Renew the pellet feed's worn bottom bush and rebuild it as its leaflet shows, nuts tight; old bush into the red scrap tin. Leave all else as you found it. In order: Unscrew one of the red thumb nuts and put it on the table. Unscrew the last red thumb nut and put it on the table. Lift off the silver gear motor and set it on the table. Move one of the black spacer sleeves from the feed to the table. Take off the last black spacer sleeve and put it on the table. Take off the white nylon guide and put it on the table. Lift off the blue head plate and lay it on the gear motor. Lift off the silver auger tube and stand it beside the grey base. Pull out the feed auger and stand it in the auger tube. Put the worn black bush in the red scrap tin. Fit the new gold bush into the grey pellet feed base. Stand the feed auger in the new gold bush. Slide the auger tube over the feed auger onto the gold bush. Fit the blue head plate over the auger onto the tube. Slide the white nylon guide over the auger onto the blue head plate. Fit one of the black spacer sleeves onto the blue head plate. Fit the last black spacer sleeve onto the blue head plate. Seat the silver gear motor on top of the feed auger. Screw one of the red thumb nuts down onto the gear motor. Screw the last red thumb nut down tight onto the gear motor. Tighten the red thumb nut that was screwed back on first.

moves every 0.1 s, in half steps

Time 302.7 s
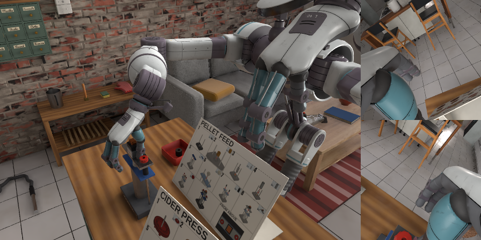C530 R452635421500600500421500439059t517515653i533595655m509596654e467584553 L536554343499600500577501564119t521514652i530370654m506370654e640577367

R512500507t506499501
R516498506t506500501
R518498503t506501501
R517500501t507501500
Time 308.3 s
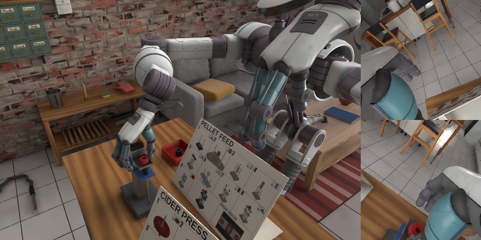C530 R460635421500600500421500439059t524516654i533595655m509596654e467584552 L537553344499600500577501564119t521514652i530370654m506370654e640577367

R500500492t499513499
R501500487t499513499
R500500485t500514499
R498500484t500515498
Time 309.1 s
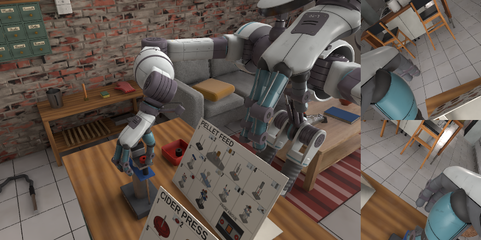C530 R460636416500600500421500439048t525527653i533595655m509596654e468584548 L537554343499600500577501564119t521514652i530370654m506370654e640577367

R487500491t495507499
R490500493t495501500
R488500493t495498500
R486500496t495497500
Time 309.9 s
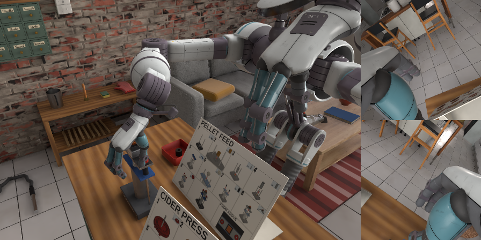C530 R456636413500600500421500439050t522525653i533595655m509596654e469584545 L537554343499600500577501564119t521514652i530370654m506370654e640577367

R485500506t494494500
R486500508t494493500
R487500512t494493500
R489500513t494492500
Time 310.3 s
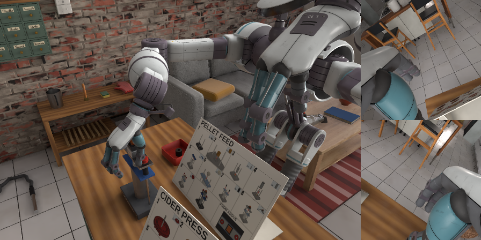C530 R453635414500600500421500439050t521525653i533595655m509596654e469584546 L537554343499600500577500564119t521514652i530370654m506370654e640577367

R490502515t495491500
R492502517t496490500
R496502516t497490501
R500502515t498489501
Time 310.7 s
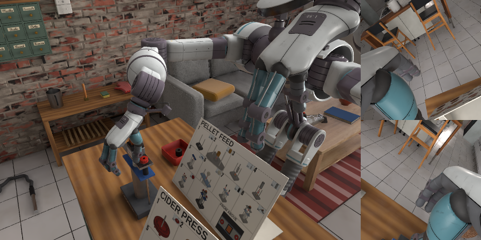C530 R451635417500600500421500439053t517522653i533595655m509596654e468584549 L536554343499600500577500564119t521514652i530370654m506370654e640577367

R502502516
R504502515t501490500
R508500514t503491500
R510500512t504493500
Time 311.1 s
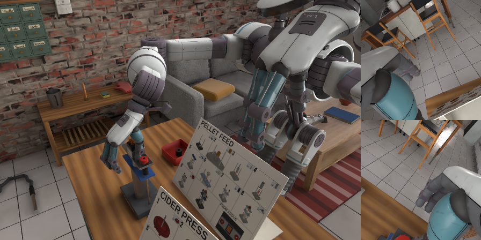C530 R451636420500600500421500439059t516516653i533595655m509596654e467584552 L536554343499600500577500564119t521514652i530370654m506370654e640577367

R511500511t506495501
R511500509t506498501
R512500507t506499501
R514500506t506500500
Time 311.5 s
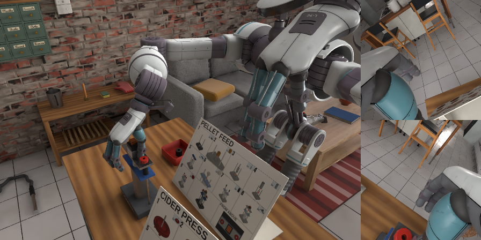C530 R453636422500600500421500439059t518516654i533595655m509596654e467584554 L536554344499600500577501564119t521514652i530370654m506370654e640577367

R516500504t506500500
R517498501t506501500
R518498499t506501500
R518498497t507501500
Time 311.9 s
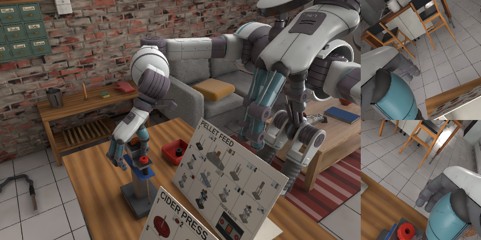C530 R455636423500600500421500439058t519517653i533595655m509596654e466584555 L536553344499600500577501564119t521514652i530370654m506370654e640577367

R519500493t507502500
R518500491t507503500
R516500489t507504500
R511498489t507506500
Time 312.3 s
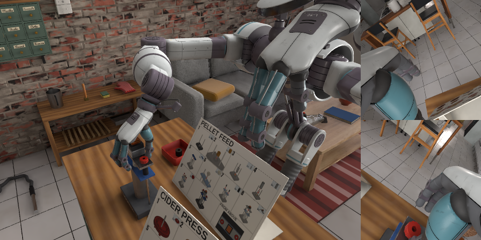C530 R458636422500600500421500438060t522515653i533595655m509596654e467584554 L537553344499600500577501564119t521514652i530370654m506370654e640577367

R508498485t506507500
R506500486t505509500
R504500484t503510500
R502500485t501510499
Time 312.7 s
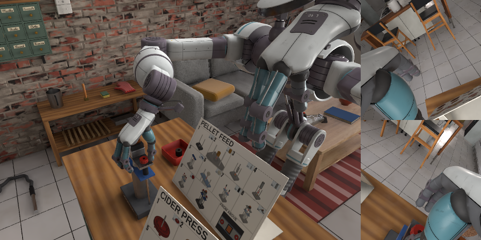C530 R460636419500600500421500439058t527516654i533595655m509596654e467584551 L537553344499600500577501564119t521514652i530370654m506370654e640577367

R500500484t499510499
R498500486t498510499
R494500487t496509499
R492500488t496508499
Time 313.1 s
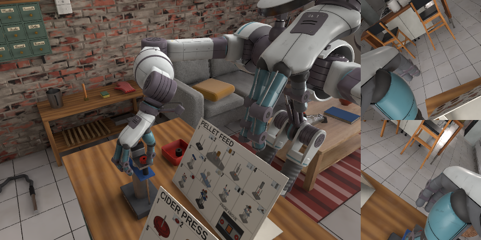C530 R460636416500600500421500439054t526521653i533595655m509596654e468584548 L537554343499600500577501564119t521514652i530370654m506370654e640577367

R490500488t495507499
R489500491t494505499
R487500491t494503500
R486500494t494502500
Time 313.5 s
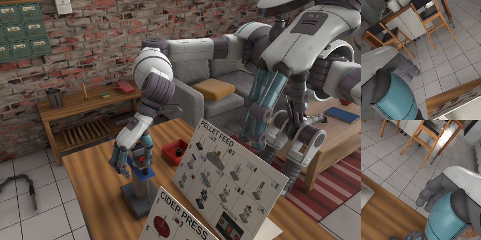C530 R459636414500600500421500439050t524525653i533595655m509596654e469584546 L537554343499600500577501564119t521514652i530370654m506370654e640577367

R484500496t494501500
R483500499t494500500
R484500500t494499500
R484500502t493498499
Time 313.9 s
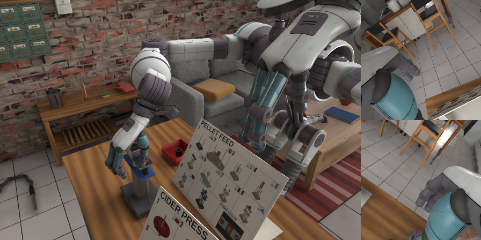C530 R456636413500600500421500439049t522526653i533595655m509596654e469584545 L537554343499600500577501564119t521514652i530370654m506370654e640577367

R485500506t494496499
R486500508t494495499
R486500510t495493500
R489500511t495493500
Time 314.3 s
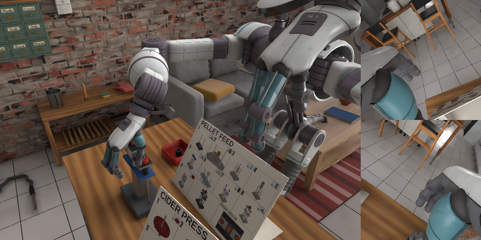C530 R453636414500600500421500439050t520525652i533595655m509596654e469584546 L537554343499600500577500564119t521514652i530370654m506370654e640577367

R489500513t496492501
R492502515t497491501
R494502516t498491501
R497502513t499491500
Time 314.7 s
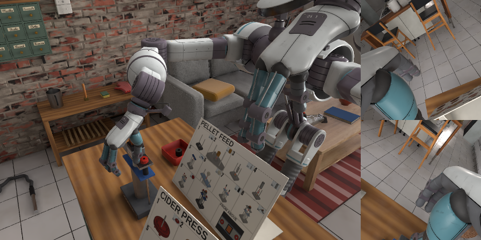C530 R451636416500600500421500439052t518523653i533595655m509596654e468584548 L536554343499600500577500564119t521514652i530370654m506370654e640577367

R494502508t500490500
R489502499
R497500482t501492501
R510500468t502496501
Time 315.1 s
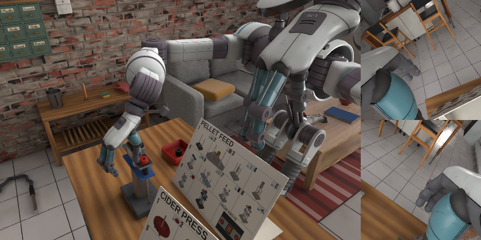C530 R450636415500600500421500439060t517515653i533595655m509596654e468584548 L536553344499600500577501564119t521514652i530370654m506370654e640577367

R530500465
R545500475t505499500
R553498496t504499500
R550498517t502502500
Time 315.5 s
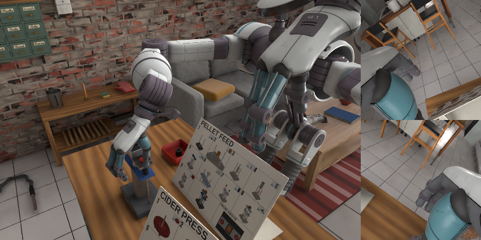C530 R459636411500600500421500439060t522515654i533595655m509596654e469584543 L537554343499600500577500564119t521514652i530370654m506370654e640577367

R539498535t500504500
R524500543t500505500
R510500545
R504502538
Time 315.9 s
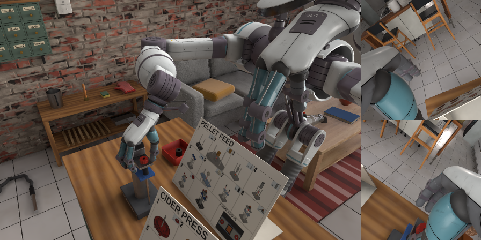C530 R463636420499600500421499439055t522520654i533595655m509596654e468584550 L536554344499600500577501564119t521514652i530370654m506370654e640577367

R502500531
R502500520
R499500513
hold
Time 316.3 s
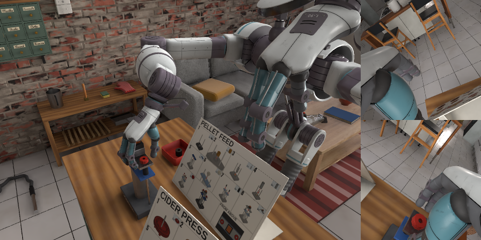C530 R463636424500600500421500439055t522520654i533595655m509596654e466584555 L537554343499600500577501564119t521514652i530370654m506370654e640577367

hold
hold
R502492499t499504500i500497500m500497500
R500480500t499505500i500495500m500495500
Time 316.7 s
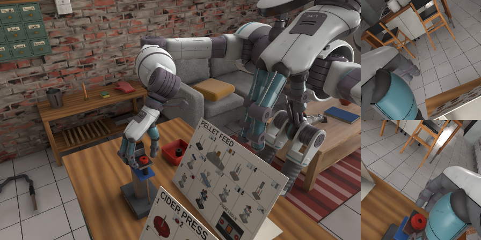C530 R464635424500600500421500439052t521522654i533594655m509594654e466583555 L536554343499600500577500564119t521514652i530370654m506370654e640577367

R500462500t500505500i500495500m500495500
R499448502t500501499i501500500m499500500
R498430515500502500500t500505499i500498500m500498500
R493424535t500501500m500499500
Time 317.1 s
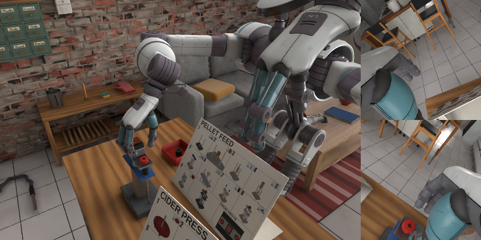C530 R463623426500600500420500440043t521527653i534591655m509591654e467578556 L537554343499600500577500564119t521514652i530370654m506370654e640577367

R487440566500504500500t500502500
R478468593t501509499i500495499m500495499
R476496608502504499500t500501500i500499500m500499500
R475516611502506499500t500498500
